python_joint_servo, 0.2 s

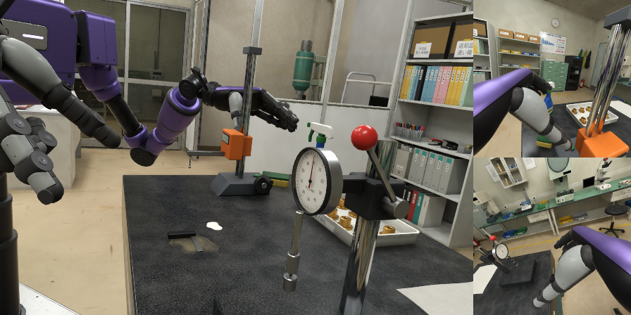R joints 73 51 -60 129 30 -99 140, 814 -315 240, 65 40 -65, 47 -88 -7, 123, tips 26 -19 216, 27 183 217, 10 77 142, -18 69 127, -37 65 133. L joints 11 32 8 136 14 -70 70, 763 479 189, 70 -35 -62, -65 -66 -37, 168, tips 26 18 216, 37 -182 218, 7 -183 219, -22 -184 213, -49 -181 180. Torso joints 408. Camera 1171 -623 360, -41 88 -23, 89 44 10
right.servo_j([1.272, 0.882, -1.051, 2.246, 0.523, -1.733, 2.445])
right.gripper.move(0.123)
right.move_thumb(0.026, -0.019, 0.216)
right.move_index(0.027, 0.183, 0.217)
right.move_middle(0.010, 0.077, 0.142)
right.move_ring(-0.018, 0.069, 0.127)
right.move_little(-0.037, 0.065, 0.133)
left.servo_j([0.200, 0.564, 0.131, 2.374, 0.239, -1.228, 1.219])
left.gripper.move(0.168)
left.move_thumb(0.026, 0.018, 0.216)
left.move_index(0.037, -0.182, 0.218)
left.move_middle(0.007, -0.183, 0.219)
left.move_ring(-0.022, -0.184, 0.213)
left.move_little(-0.049, -0.181, 0.180)
torso.move(0.408)

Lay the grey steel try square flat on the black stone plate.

right.servo_j([1.272, 0.881, -1.054, 2.246, 0.517, -1.734, 2.444])
right.gripper.move(0.122)
right.move_thumb(0.026, -0.018, 0.216)
right.move_index(0.027, 0.182, 0.217)
right.move_middle(0.011, 0.075, 0.131)
right.move_ring(-0.017, 0.070, 0.118)
right.move_little(-0.037, 0.066, 0.110)
